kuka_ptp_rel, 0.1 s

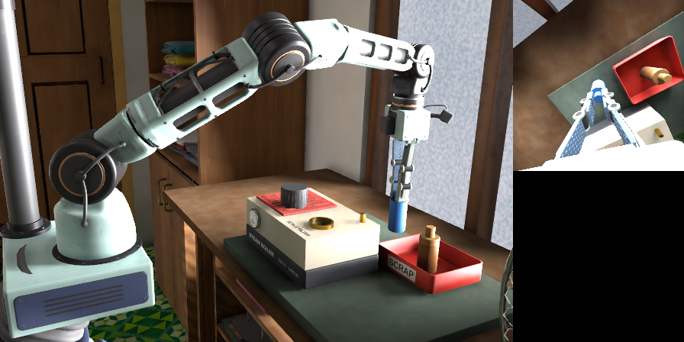R joints 23 55 44 56 -35 80 -151, 668 -36 142, 0 1 -100, -28 -96 -1, 17. Torso joints 291. Base. Camera -77 -858 494, 42 87 -28, 90 -43 0

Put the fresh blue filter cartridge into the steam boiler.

PTP_REL {A1 -0.87, A2 -0.73, A3 -0.05, A4 -3.01, A5 0.54, A6 3.01, A7 -0.20}
GRIP(0.3)
